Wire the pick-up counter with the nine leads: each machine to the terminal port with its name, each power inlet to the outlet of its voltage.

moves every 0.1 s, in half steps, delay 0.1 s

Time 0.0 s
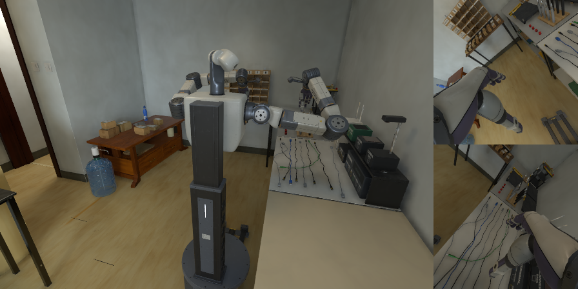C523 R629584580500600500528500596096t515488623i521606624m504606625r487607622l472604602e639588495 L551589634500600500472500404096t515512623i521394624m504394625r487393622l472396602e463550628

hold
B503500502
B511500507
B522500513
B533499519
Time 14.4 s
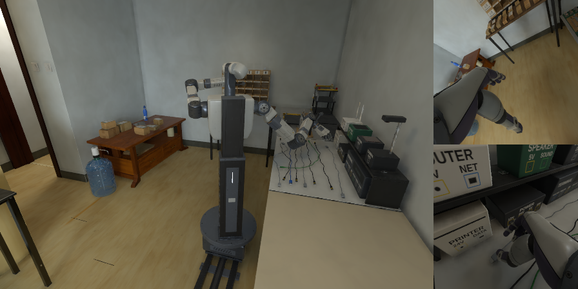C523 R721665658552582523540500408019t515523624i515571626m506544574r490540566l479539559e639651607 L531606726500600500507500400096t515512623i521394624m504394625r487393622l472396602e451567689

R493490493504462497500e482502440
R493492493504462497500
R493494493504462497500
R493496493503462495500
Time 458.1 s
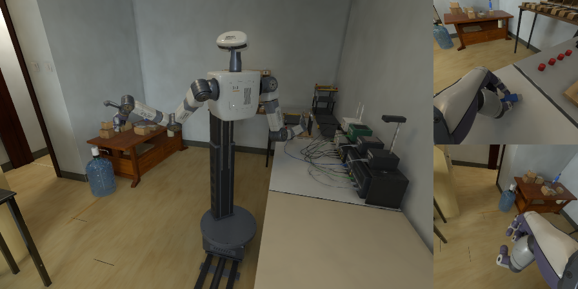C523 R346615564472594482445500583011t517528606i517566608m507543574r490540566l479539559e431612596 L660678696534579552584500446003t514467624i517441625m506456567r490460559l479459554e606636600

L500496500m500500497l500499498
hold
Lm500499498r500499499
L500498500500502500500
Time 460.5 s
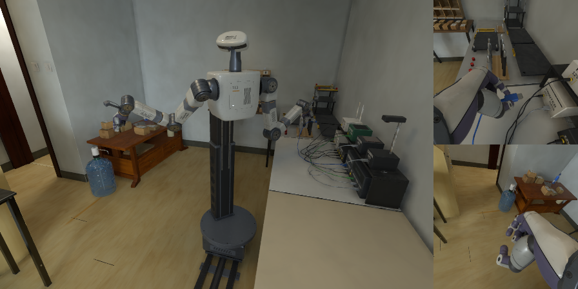C523 R346615564472594482445500583011t517528606i517566608m507543574r490540566l479539559e431612596 L696631667560579491485500401003t515467624i517441625m506455563r490458556l478458551e600637615

L598508470500516498500
L601520475500508498500
L600526478t506471487r500499500
L594522479
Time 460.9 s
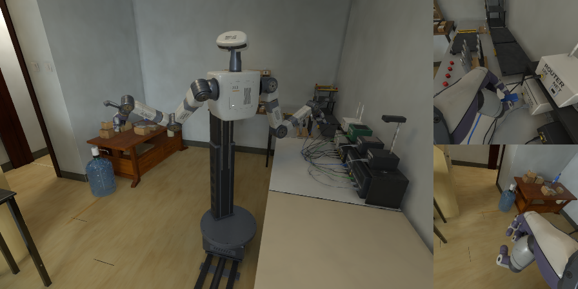C523 R346615564472594482445500583011t517528606i517566608m507543574r490540566l479539559e431612596 L714633662559579486477500403003t515467624i517441625m506455563r490458556l478458551e609634616

L580516482e553476497
L566510482e545478499
L548508486
L536508488
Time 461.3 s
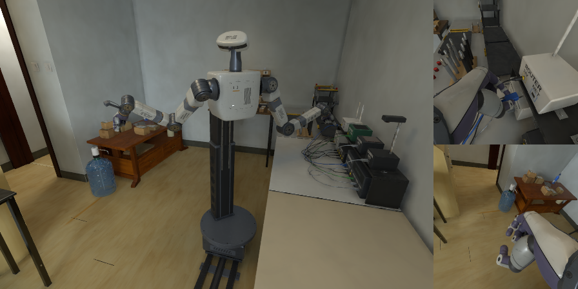C523 R346615564472594482445500583011t517528606i517566608m507543574r490540566l479539559e431612596 L730636658559579486477500403003t519466624i517441625m506455563r490457556l478458551e620629616

L523508493
L515506495t501472488
hold
L500502500
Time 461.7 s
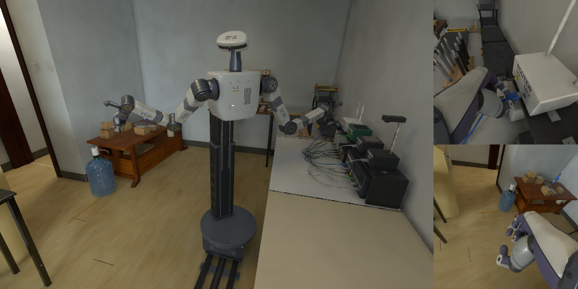C523 R346615564472594482445500583011t517528606i517566608m507543574r490540566l479539559e431612596 L735638657560579486477500403003t518466624i517441625m506455563r490457556l478458551e624627615

hold
hold
hold
L502502500500504500500
L502502500500510500500
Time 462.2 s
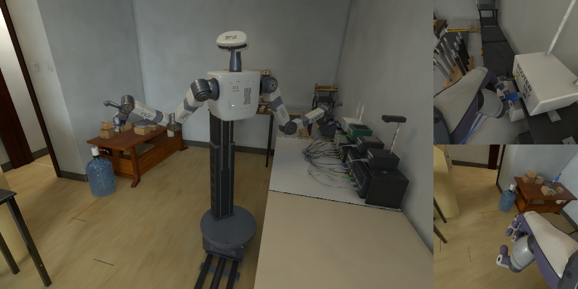C523 R346615564472594482445500583011t517528606i517566608m507543574r490540566l479539559e431612596 L734638657560579486477500403003t518466624i517441625m506455563r490457556l478458551e624627615

L502500502500516500500
L500500502500518500500
L502500502500516500500
L506500499
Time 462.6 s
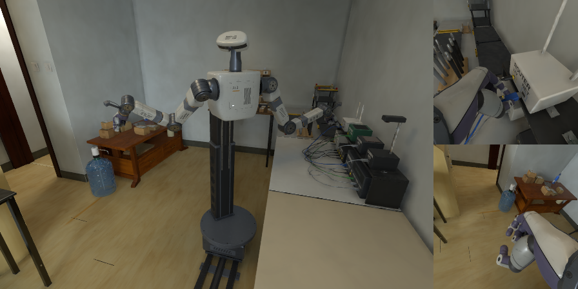C523 R346615564472594482445500583011t517528606i517566608m507543574r490540566l479539559e431612596 L735638657558579481468500405003t518466624i517441625m506455563r490457556l478458551e623627618

L508500498t500472488
L509500496
L508500498
L508500498
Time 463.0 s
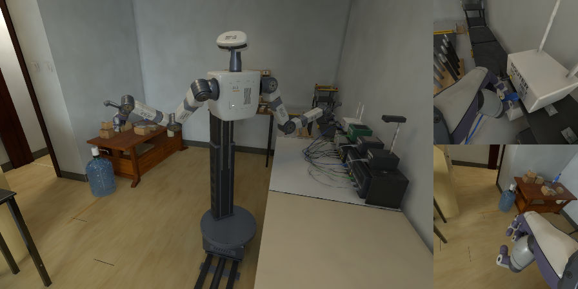C523 R346615564472594482445500583011t517528606i517566608m507543574r490540566l479539559e431612596 L736638656557579479464501407003t517466624i516441625m506455563r490457556l478458551e624626619

L507500496
hold
hold
hold
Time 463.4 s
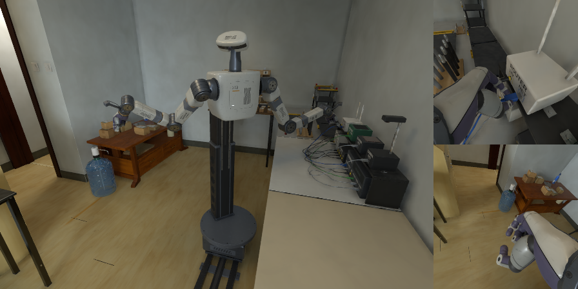C523 R346615564472594482445500583011t517528606i517566608m507543574r490540566l479539559e431612596 L737638657557579479465501406003t515466624i516441625m506455563r490457556l478458551e625626619

hold
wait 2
L503502493500496500500
L504502491500490500500t505469485i506532483
L506502491500488500500t505468485i506533483
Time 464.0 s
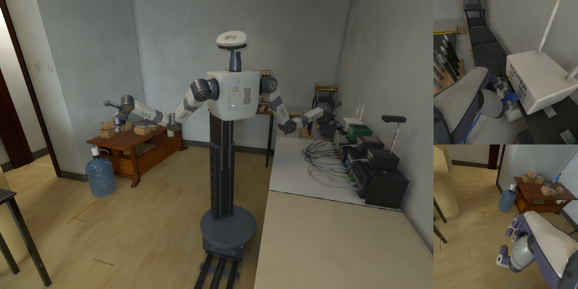C523 R346615564472594482445500583011t517528606i517566608m507543574r490540566l479539559e431612596 L737638656558579480467501406003t515466624i516441625m506455563r490457556l478458551e625626618

L508502490500490500500
L511502492500492500500
L511502494500492500500
L509504494
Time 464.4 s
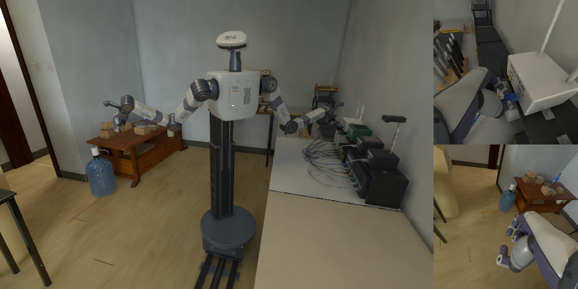C523 R346615564472594482445500583011t517528606i517566608m507543574r490540566l479539559e431612596 L738638656559579484473501404003t515466624i516441625m506455563r490457556l478458551e626625616

hold
hold
hold
L511504494500496500500t506465482i507535480
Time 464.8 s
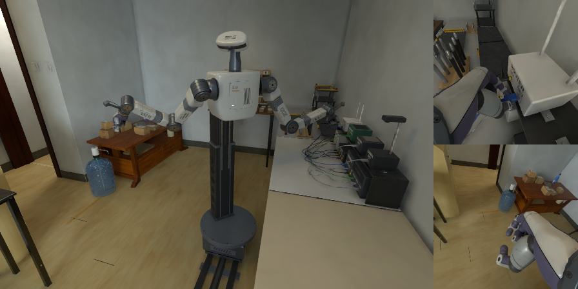C523 R345615564472594482445500583011t517528606i517566608m507543574r490540566l479539559e431612596 L738638655559579485475501403003t514466624i516441625m506455563r490457556l478458551e627625615

L513504491500492500500i508536480
L514504491500488500500t507464481i508537479
L516506491500488500500
L516510491
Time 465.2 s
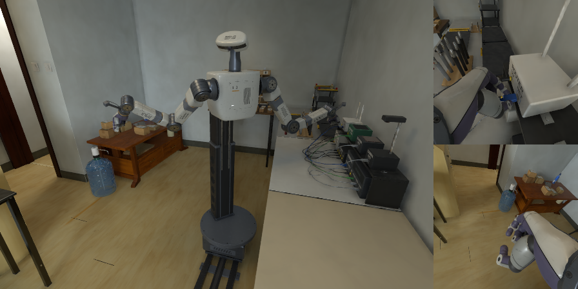C523 R345616564472594482445500583011t517528606i517566608m507543574r490540566l479539559e431612596 L738637655560579489481501402002t512465623i516440626m506455563r490457556l478458551e628624613

Lt510466483
hold
L513506493
L513502493
L515502493
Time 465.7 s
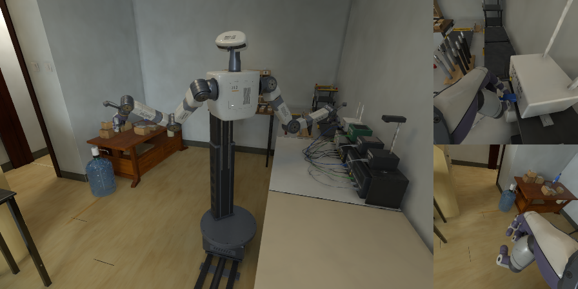C523 R345616564472594482445500583011t517528606i517566608m507543574r490540566l479539559e431612596 L739638655560579491484501401001t512463623i515439626m506455563r490457556l478458551e629624612

hold
L513508491
L513512491t511468484i508538479
L514514491
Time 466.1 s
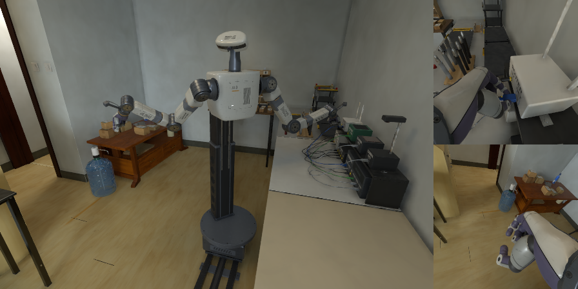C523 R345616564472594482445500583011t517528606i517566608m507543574r490540566l479539559e431612596 L739637655560579491484501401001t512463623i515439626m506455563r490457556l478458551e629624612

L515510493
L515506493t512467484
L515502493
L514500491
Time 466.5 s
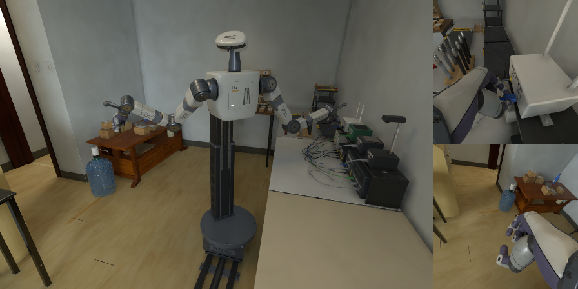C523 R345616564472594482445500583011t517528606i517566608m507543574r490540566l479539559e431612596 L739638655560579491484501401001t512464623i515439626m506455563r490457556l478458551e629624612

L514504491
L513508493
hold
hold
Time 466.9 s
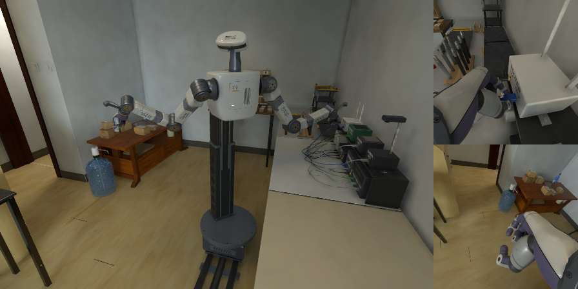C523 R345616564472594482445500583011t517528606i517566608m507543574r490540566l479539559e431612596 L739637655560579491483501401002t513464623i515439626m506455563r490457556l478458551e630624611

hold
hold
L508506498498508500500t511468485i508536481
L502504502498514500500t510470486i507534483
L499504504500518500500t510471487i507533484
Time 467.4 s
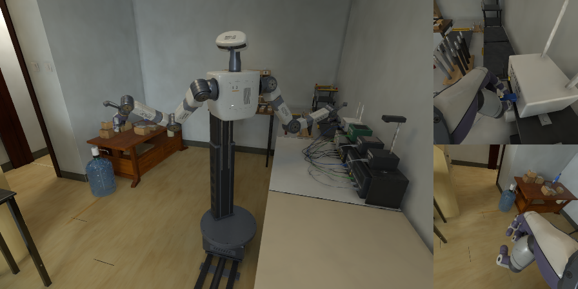C523 R345616564472594482445500583011t517528606i517566608m507543574r490540566l479539559e431612596 L739638655560579488480500402002t515465623i515440626m506455563r490457556l478458551e629624613

L496502503500516500500t509471487i507531484
L496502501500510500500t507472487i506530485
hold
hold
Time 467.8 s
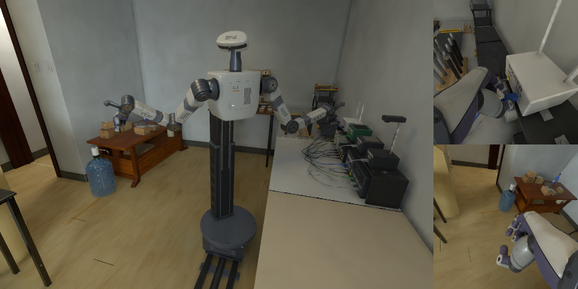C523 R346615564472594482445500583011t517528606i517566608m507543574r490540566l479539559e431612596 L739638655559579483472501404003t517466624i516441625m506455562r490457556l478458551e627625615

Lt504479492i504523490
Lt501493498i501508498
L500500500t500501500i499499500
L500500500t500503500i499497500
Lt500505500i499496500
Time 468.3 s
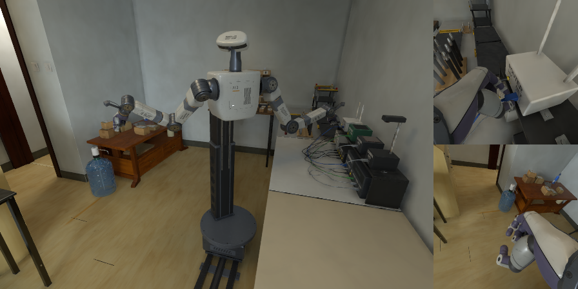C523 R346615564472594482445500583011t517528606i517566608m507543574r490540566l479539559e431612596 L739638655559579483471501404006t517468624i516438626m506455562r490457556l478458551e627625615

Lt499508500i499493499m500501505r500502504l501502504
Lt498506500m500501504r500501504l500501503
Lt498503500i500497500m500501507r500502507l501502506
Lm500500504r500501504l500501503
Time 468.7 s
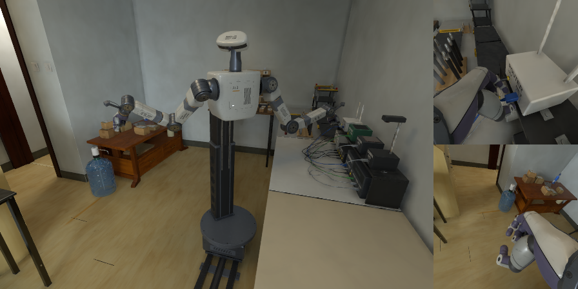C523 R346615564472594482445500583011t517528606i517566608m507543574r490540566l479539559e431612596 L739638655559579483472500404016t516475624i515431625m506457567r490459560l478460554e627625615

Lr500500503l500500503
Lm500500502r500500502l500500502
Lt500499500m500500502r500500502
Lm500500502r500500502
L498496500m500500502r500500502l501500501
L496490501m500500502l501500501e496502509
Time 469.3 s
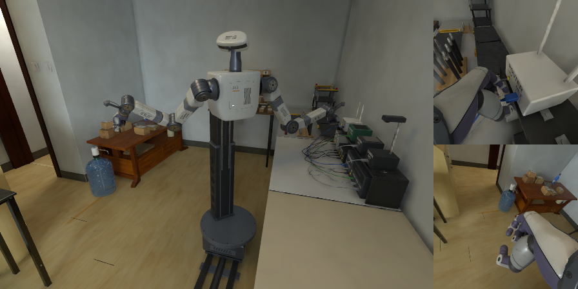C523 R346615564472594482445500583011t517528606i517566608m507543574r490540566l479539559e431612596 L739638655559579483472500404015t515474624i515432626m506457571r490459565l478461558e627625615

L488480502m500500502r500501501
L479472506
L460468512
L442470518
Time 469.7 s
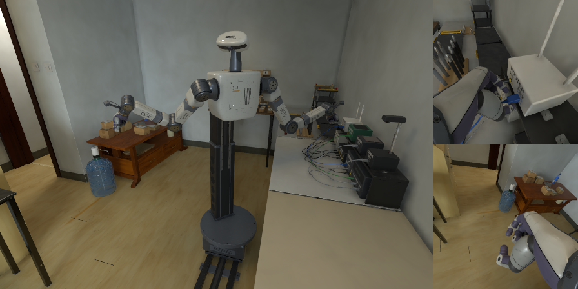C523 R346615564472594482445500583011t517528606i517566608m507543574r490540566l479539559e431612596 L736634656559579483472501404015t515474624i515432626m507457574r490460566l479461559e626625617

L423472524
L412472528t500506500i500494499
L404476530t500510500i500491499
L402476530i500492500
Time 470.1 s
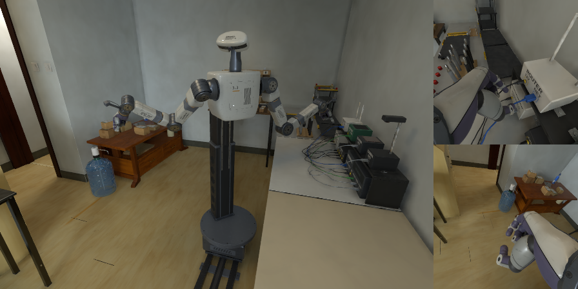C523 R346615564472594482445500583011t517528606i517566608m507543574r490540566l479539559e431612596 L722628660559579483472501404016t515475624i515431625m507457574r490460566l479461559e618630618

L402478530e439520519
L408478529
L427482523
L448486517
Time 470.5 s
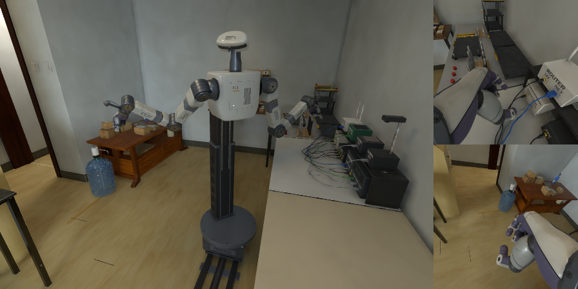C523 R346615564472594482445500583011t517528606i517566608m507543574r490540566l479539559e431612596 L702623666559579483472501404029t515484624i515423625m507457574r490460566l479461559e605634621

L475494507
hold
hold
hold
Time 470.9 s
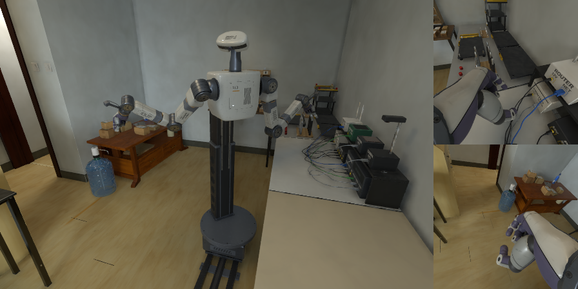C523 R346615564472594482445500583011t517528606i517566608m507543574r490540566l479539559e431612596 L695621668559579483472500404029t515484624i515423625m507457574r490460566l479461559e602635621

hold
hold
L500500500
hold
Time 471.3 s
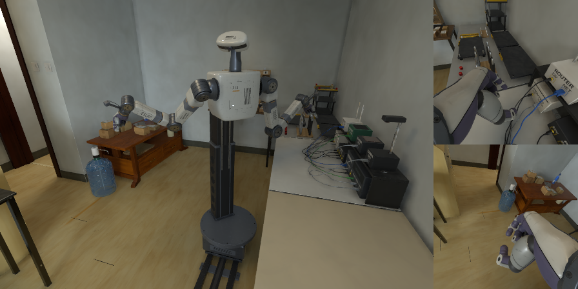C523 R346615564472594482445500583011t517528606i517566608m507543574r490540566l479539559e431612596 L695621668559579483472500404029t515484624i515423625m507457574r490460566l479461559e602635621

hold
hold
hold
hold
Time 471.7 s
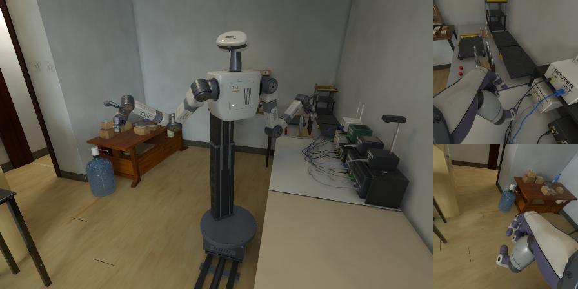C523 R346615564472594482445500583011t517528606i517566608m507543574r490540566l479539559e431612596 L695621668559579483472500404029t515484624i515423625m507457574r490460566l479461559e602635621

done
